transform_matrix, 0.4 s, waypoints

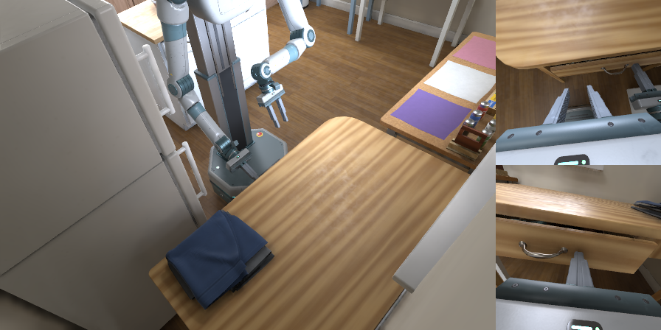R 468 -302 693, 94 -1 -34, -1 -100 0, 0. L 391 -55 846, 41 0 -91, 0 -100 0, 45. Base. Camera 1173 -855 1882, -53 38 -76, 69 71 -12
right matrix: 0.345 -0.012 0.939 0.468 0.000 -1.000 -0.013 -0.302 0.939 0.005 -0.345 0.693; gripper: 0.000
left matrix: 0.912 -0.005 0.410 0.391 -0.003 -1.000 -0.005 -0.055 0.410 0.003 -0.912 0.846; gripper: 0.045
base: 0.000 0.000 0.000

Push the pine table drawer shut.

right matrix: 0.352 -0.007 0.936 0.531 -0.003 -1.000 -0.007 -0.301 0.936 0.000 -0.352 0.694
left matrix: 0.914 -0.004 0.407 0.390 -0.004 -1.000 -0.002 -0.055 0.407 0.000 -0.914 0.846; gripper: 0.044
base: 0.000 0.000 -0.001
